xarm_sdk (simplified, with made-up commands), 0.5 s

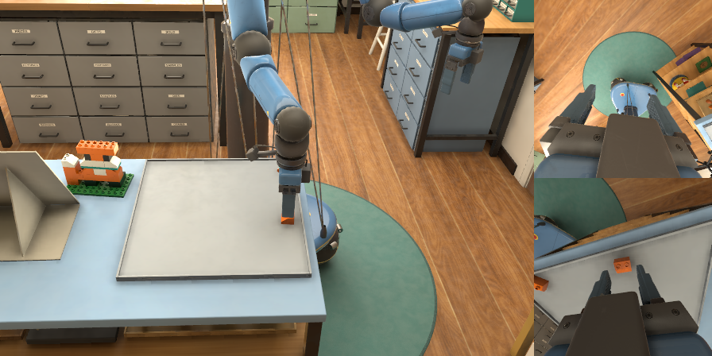R 517 -417 917, 0 0 -100, 71 -71 0, 47. L 551 217 1046, 0 0 -100, 0 -100 0, 94. Base. Camera 1158 -1093 1698, -58 55 -60, 67 74 2
right.set_servo_cartesian([516.5, -417.4, 917.3, 179.8, -0.1, 44.9])
right.set_gripper_position(429)
left.set_servo_cartesian([550.9, 217.3, 1046.1, 180.0, 0.1, 0.0])
left.set_gripper_position(850)
base.move(0.0, 0.0, 0.0)

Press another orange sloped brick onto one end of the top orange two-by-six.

right.set_servo_cartesian([515.6, -417.6, 891.4, 179.8, -0.2, 44.9])
right.set_gripper_position(194)
left.set_servo_cartesian([550.8, 217.2, 1046.3, 180.0, 0.0, 0.0])
base.move(0.0, 0.1, 0.0)
